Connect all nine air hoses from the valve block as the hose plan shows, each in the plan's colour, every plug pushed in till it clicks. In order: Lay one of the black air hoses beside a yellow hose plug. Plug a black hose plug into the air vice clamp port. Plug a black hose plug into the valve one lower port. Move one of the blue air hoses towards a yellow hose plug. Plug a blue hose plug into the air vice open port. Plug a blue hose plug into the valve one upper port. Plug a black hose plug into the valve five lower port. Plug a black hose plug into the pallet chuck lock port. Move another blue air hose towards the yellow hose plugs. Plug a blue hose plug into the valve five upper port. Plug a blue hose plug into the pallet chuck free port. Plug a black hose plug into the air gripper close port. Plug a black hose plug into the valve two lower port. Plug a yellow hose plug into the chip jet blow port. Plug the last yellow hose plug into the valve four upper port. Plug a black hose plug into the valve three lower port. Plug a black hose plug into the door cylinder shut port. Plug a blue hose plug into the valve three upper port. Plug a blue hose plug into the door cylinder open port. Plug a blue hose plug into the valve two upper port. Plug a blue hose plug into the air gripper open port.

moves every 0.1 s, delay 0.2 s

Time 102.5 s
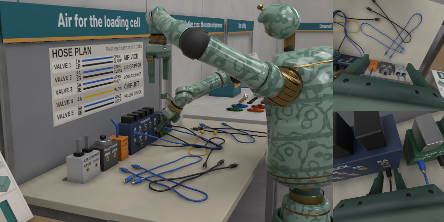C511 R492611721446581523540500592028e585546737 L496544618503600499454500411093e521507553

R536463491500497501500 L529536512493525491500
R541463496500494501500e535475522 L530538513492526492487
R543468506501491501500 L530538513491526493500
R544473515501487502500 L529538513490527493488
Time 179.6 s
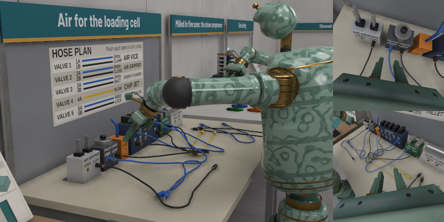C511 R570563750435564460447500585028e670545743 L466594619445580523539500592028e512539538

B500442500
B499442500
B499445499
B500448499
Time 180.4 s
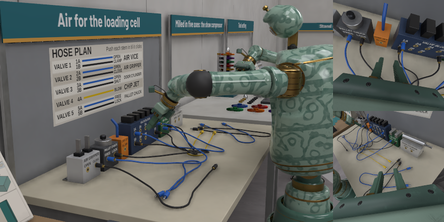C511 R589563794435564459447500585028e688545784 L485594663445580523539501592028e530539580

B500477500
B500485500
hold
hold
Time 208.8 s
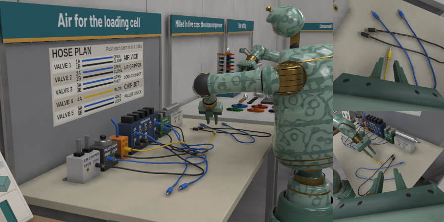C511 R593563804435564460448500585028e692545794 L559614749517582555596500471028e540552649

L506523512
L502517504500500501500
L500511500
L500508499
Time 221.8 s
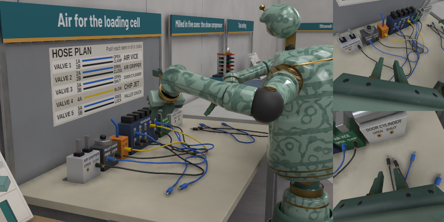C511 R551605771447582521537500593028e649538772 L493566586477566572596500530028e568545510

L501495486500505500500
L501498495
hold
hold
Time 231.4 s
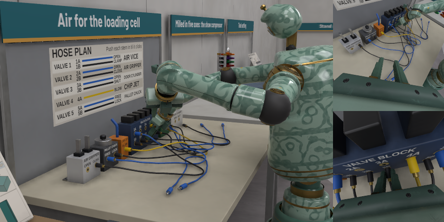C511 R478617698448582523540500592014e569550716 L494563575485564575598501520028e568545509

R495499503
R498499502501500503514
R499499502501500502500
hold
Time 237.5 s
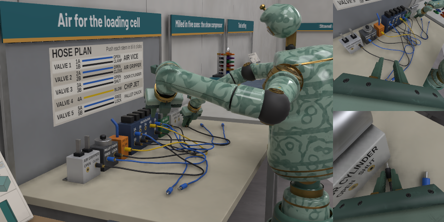C511 R524626797470582549585500552015e605548761 L494563575485564575598500520028e568545509

R500502500499499500492
R500502500499500500493
hold
hold
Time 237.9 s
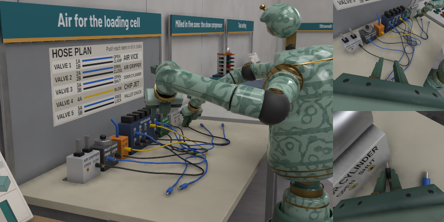C511 R524626797470582549585500552014e605548761 L494563575485564575598500520028e568545509

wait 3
R506496498
R511489495500498500500
R513484493500494500500
R511485491500489500500
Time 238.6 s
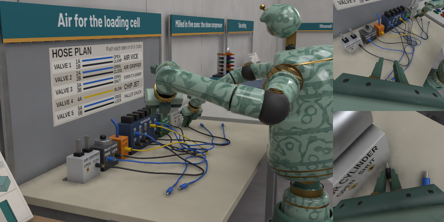C511 R526624796469582549585500553014e608546763 L493563576485564575598500520028e568545509

R507489491500484500500
R505491492500481500500
R504493492499480500500
R503494493499480500500
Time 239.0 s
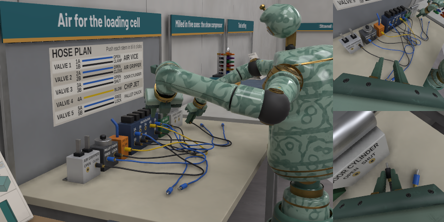C511 R529619793461582543574500567014e617543767 L494563575485564575598500520028e568545509

R500495494500480500500
R497496496500481500500
R494498499499485500500
R493499502499490501500
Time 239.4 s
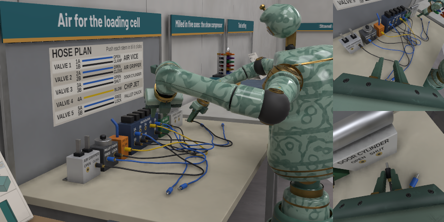C511 R530617790451582530551499586014e623542769 L494563575485564575598500520028e568545509

R495499501500495501500e497497499
Re498497500
hold
hold
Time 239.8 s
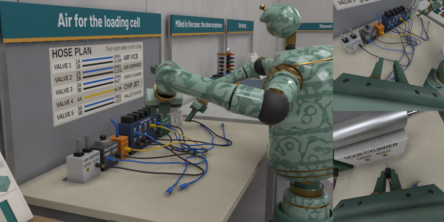C511 R527617791447582523540500592014e622542769 L494563576485564575598500520028e568545509

hold
hold
R494499504501498501500
R488498507501497501500
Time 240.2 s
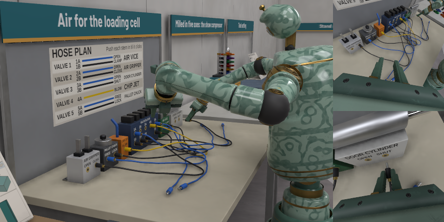C511 R527617791447582523540500592014e622542769 L494563576485564575598500520028e568545509

R488498507
R492499504
R494500503
R495500503500500501500
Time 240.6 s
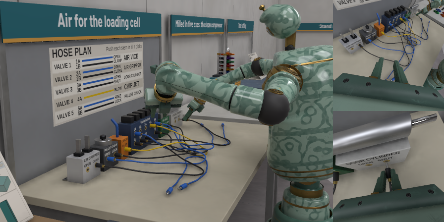C511 R523616793446581522538500593014e618543768 L494563576485564575598500520028e568545509

R495499502
R495499502
R496499502
hold
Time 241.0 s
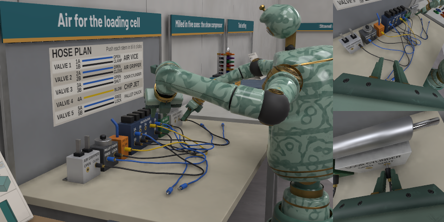C511 R521617794446581522538500593014e616544767 L494563576485564575598501520028e568545509

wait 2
R495499503
R493499504
R492499504501500501500
R490499505502500502500
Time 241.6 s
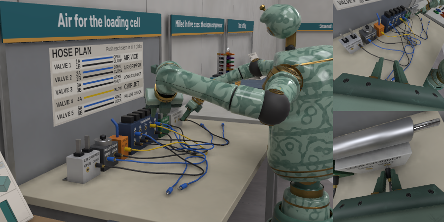C511 R520617794446581522538501593014e615544767 L494563575485564575598500520028e568545509

R489499506
R489499506
hold
hold
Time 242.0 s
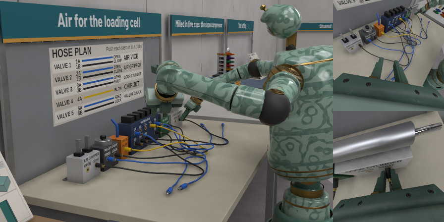C511 R519617795446581522538500593014e613545766 L494563575485564575598501520028e568545509

R492499504
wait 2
R495499503
R498499501501500503514
hold
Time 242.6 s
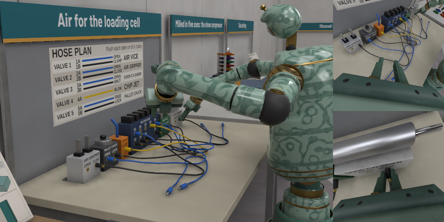C511 R519617795446581522538500593014e613545766 L494563575485564575598501520028e568545509

hold
hold
R501498500
R502493500
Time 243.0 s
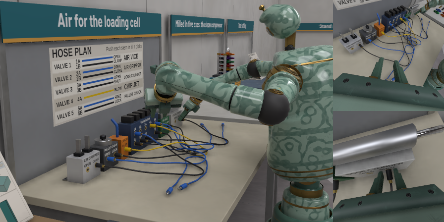C511 R518616795445580522538500593028e613545766 L494563575485564575598500520028e568545509

R503488499
R508484496500502500500
R515481494500504499500
R524473490500507499500
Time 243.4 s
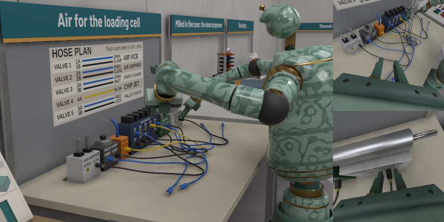C511 R519612794445580523539500592028e616542767 L494563576485564575598500520028e568545509

R531467487500511499500
R532467487499515500500e529479505
R529472489499518499500
R522481493499520499500
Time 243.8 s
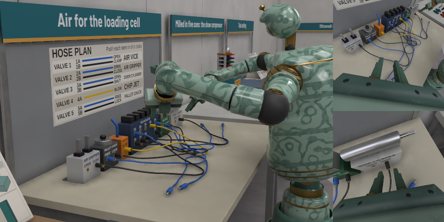C511 R531600790449580531552500585028e628534770 L494563575485564575598500520028e568545509

R515488496499520499500
R510494498499520499500
R508497499500521498500
R507499500500521499500
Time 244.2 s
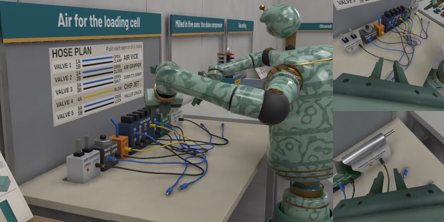C511 R538594788460581543574501567028e630530770 L494563576485564575598500520028e568545509

R506500500500520499500
R507503499499520499500
R509506498499520499500e483494495
R515514495500518499500e489499497
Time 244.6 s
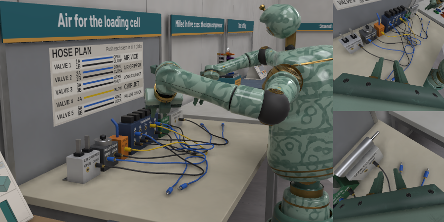C511 R541595788477582553592500539028e624529769 L494563576485564575598500520028e568545509

R520521493500516500500e494504499
R520523492500511500500e499509501
R516519493500506499500e500508501
R509511496500503499500
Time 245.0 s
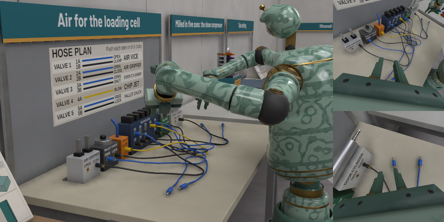C511 R548602786488582556598500521028e621530768 L494563576485564575598500520028e568545509

R503504498
hold
hold
R500506507
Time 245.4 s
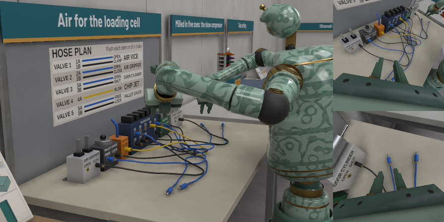C511 R550605785490582557598500518028e621531768 L494563575485564575598500520028e568545509

R499514514500499501500
R498524524499498501500
R498529530500497500500
R498531530
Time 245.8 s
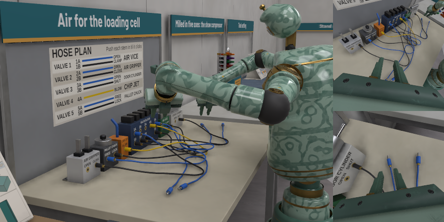C511 R549611790489582556598500519028e621535768 L494563575485564575598500520028e568545509

R498529524500498500500
R499522514
R501516506500499501500
R500512500
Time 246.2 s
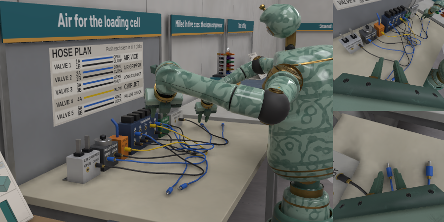C511 R548623800488582556598499522028e618542768 L494563576485564575598500520028e568545509

R501509500
R500505500
hold
hold
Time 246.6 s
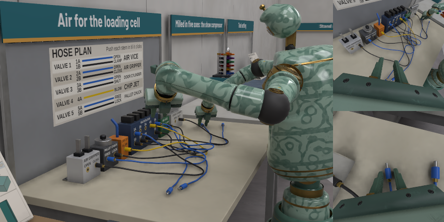C511 R548626801487582556598500522028e618544768 L494563575485564575598500520028e568545509

hold
R501498499500500500490
R501495499500500500485
R500495499
hold
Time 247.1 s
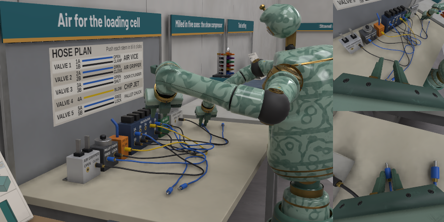C511 R548625801487582556597500522015e618544768 L494563576485564575598500520028e568545509

R500501500
R500502500
R501503500
R501502499
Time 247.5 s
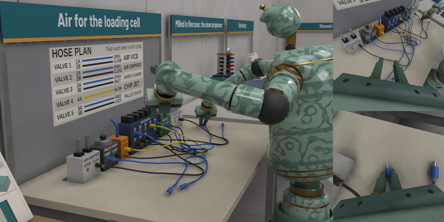C511 R548626800487582556598500522015e618544768 L494563576485564575598500520028e568545509

R500502500
R500501500
hold
R500501500500500500492
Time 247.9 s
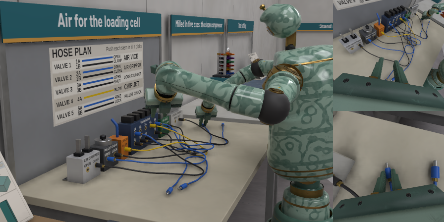C511 R548626800487582556598500522015e618544768 L494563575485564575598500520028e568545509

R501501500500500500492
R500499499499500500493
R499492498499499500500
R498480497500497500500e504487502
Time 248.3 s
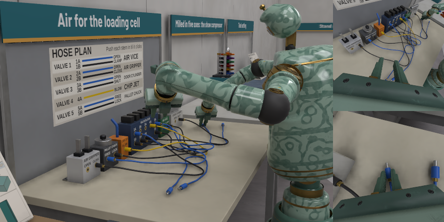C511 R548626800487582556598500522014e618544768 L494563575485564575598500520028e568545509

R496465494500495500500e508479503
R495455492500494500500e512476503
R494449491500493500500e513475502
R493446491500492500500
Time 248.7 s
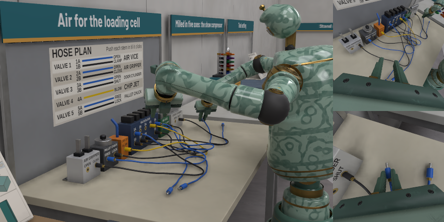C511 R546611798483582555595500530014e622537769 L494563576485564575598500520028e568545509

R492446489500491500500
R490449485500491500500
R486456475500491500500
R481466465500491499500
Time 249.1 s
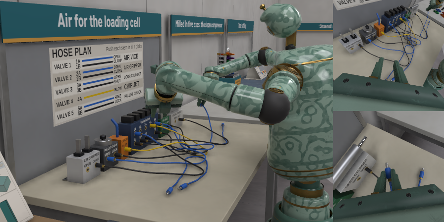C511 R543589792476582552591500542014e627528769 L494563576485564575598500520028e568545509

R477479457500491499500
R475491453499492500500e476488490
R475497451499492500500
R475499450500492500500
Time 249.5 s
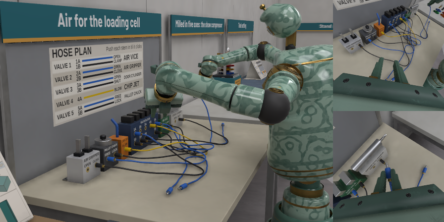C511 R533582773470582549585500553014e620522766 L494563576485564575598500520028e568545509

R475500449500492500500
R475500450500492500500
R475499451499492500500
R475499450499492501500
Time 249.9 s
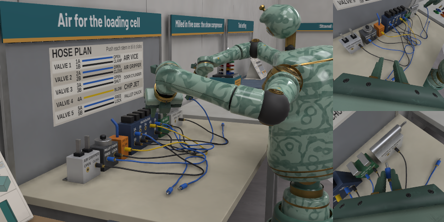C511 R523582752465582545578499562014e607519760 L494563576485564575598500520028e568545509

R475500450500492501500
R475499451500492500500
R476500450499492500500e469497473
R476499450499492500500
